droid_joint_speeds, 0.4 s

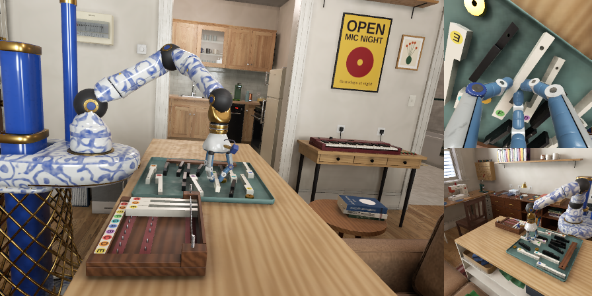R joints -17 52 -62 99 51 62 120, 500 -199 907, 0 -1 -100, -100 3 0, 12, tips 0 -18 147, 10 7 145, -10 7 145. Torso joints 530. Base. Camera 383 -1099 1209, 14 97 -22, 99 -13 8

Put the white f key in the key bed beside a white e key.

[-0.03, -0.06, -0.05, -0.02, -0.06, 0.06, 0.03, 1.00, 0.000, 0.000, 0.000, -0.004, 0.003, 0.000, 0.008, 0.002, -0.002, 0.000, 0.000, 0.000, 0.000]
